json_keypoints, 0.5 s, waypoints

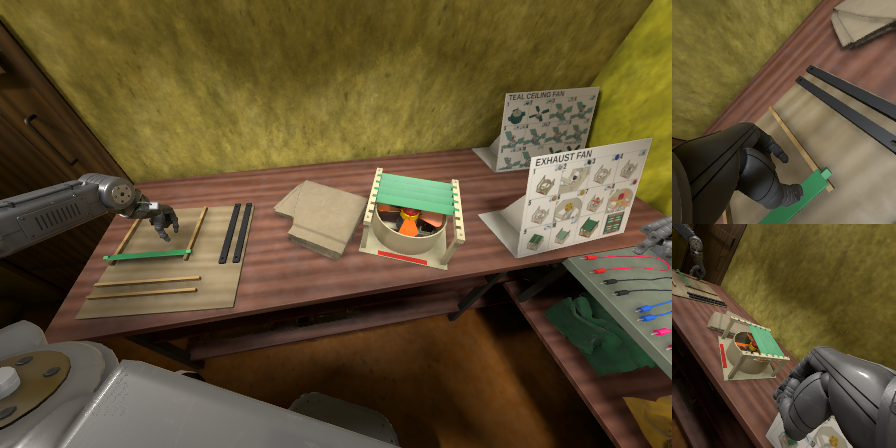R 479 -430 1083, 11 28 -95, 71 65 27, 0, tips 18 37 68, 15 40 104, 5 36 63, -8 34 56, -18 32 50. L 421 575 893, -26 -9 -96, -92 -29 28, 18, tips 13 -18 105, 13 -61 106, 5 -37 62, -8 -34 55, -18 -33 50. Base. Head 14 49. Camera 128 19 1414, 64 16 -75, 24 -97 0
{"right": {"points": [466.1, -463.3, 1197.4, 471.9, -436.3, 1080.2, 486.1, -423.3, 1085.6], "thumb": [18.1, 36.7, 67.5], "index": [14.5, 39.7, 104.2], "middle": [4.7, 36.5, 62.8], "ring": [-8.4, 33.6, 55.7], "little": [-18.4, 32.4, 50.1]}, "left": {"points": [452.7, 585.7, 1008.6, 403.7, 569.3, 898.6, 438.7, 580.3, 888.0], "thumb": [12.5, -17.8, 104.7], "index": [13.0, -60.7, 105.5], "middle": [5.5, -36.5, 62.0], "ring": [-8.3, -33.6, 55.3], "little": [-17.8, -32.8, 50.0]}, "base": [0.0, 0.0, 0.000], "head": [0.247, 0.850]}

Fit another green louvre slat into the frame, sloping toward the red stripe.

{"right": {"points": [466.2, -463.1, 1197.4, 472.0, -436.1, 1080.2, 486.2, -423.0, 1085.6], "thumb": [18.3, 36.9, 68.4], "index": [15.0, 39.4, 104.8], "middle": [4.7, 36.5, 62.7], "ring": [-8.4, 33.6, 55.9], "little": [-18.3, 32.4, 50.1]}, "left": {"points": [429.0, 674.8, 976.3, 369.6, 652.9, 872.6, 403.0, 664.8, 858.0], "thumb": [12.3, -17.2, 104.6], "index": [12.9, -60.5, 105.5], "middle": [5.4, -36.7, 61.8], "ring": [-8.4, -33.6, 55.2], "little": [-17.6, -32.8, 50.1]}}
